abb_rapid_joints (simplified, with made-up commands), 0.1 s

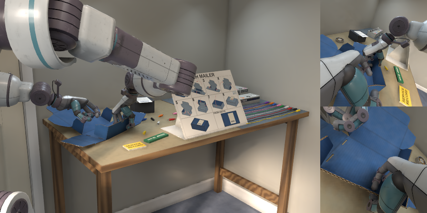R joints 73 39 -75 76 78 -62 -30, 743 -206 4, -13 -26 -96, 43 85 -29, 0, tips 25 37 134, 30 59 131, 8 56 79. L joints 67 41 -84 107 43 -23 84, 596 -100 95, -21 -76 -61, -97 23 4, 27, tips 24 -26 133, 25 -91 135, 8 -54 93. Torso joints 540. Base. Camera -805 -580 557, 96 13 -26, 14 -99 1
T_ROB_R: MoveAbsJ [72.8,38.7,-74.8,76.0,78.4,-62.5,-30.4], v10, fine, tool0;
T_ROB_R: g_MoveTo 0.4;
T_ROB_R: Set_thumb [25.1,36.7,133.9];
T_ROB_R: Set_index [30.1,59.3,130.6];
T_ROB_R: Set_middle [8.4,55.7,79.1];
T_ROB_L: MoveAbsJ [67.1,40.9,-84.4,107.3,43.3,-22.6,84.5], v10, fine, tool0;
T_ROB_L: g_MoveTo 26.6;
T_ROB_L: Set_thumb [24.2,-25.6,133.4];
T_ROB_L: Set_index [24.7,-90.8,135.0];
T_ROB_L: Set_middle [8.4,-54.4,92.6];
Set_torso [539.7];
Set_base [0.0,0.0,0.0];

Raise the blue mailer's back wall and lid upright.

T_ROB_R: MoveAbsJ [72.5,38.3,-75.3,75.2,77.9,-62.5,-30.6], v100, fine, tool0;
T_ROB_R: g_MoveTo 0.0;
T_ROB_R: Set_thumb [25.8,47.8,128.3];
T_ROB_R: Set_index [30.0,53.7,129.1];
T_ROB_R: Set_middle [8.5,55.8,79.1];
T_ROB_L: MoveAbsJ [58.0,42.9,-73.6,113.0,33.9,-33.0,97.1], v500, fine, tool0;
T_ROB_L: g_MoveTo 27.0;
T_ROB_L: Set_thumb [24.3,-24.8,133.2];
T_ROB_L: Set_index [24.5,-90.0,135.0];
T_ROB_L: Set_middle [8.1,-54.8,92.1];
Set_base [0.1,0.1,0.0];
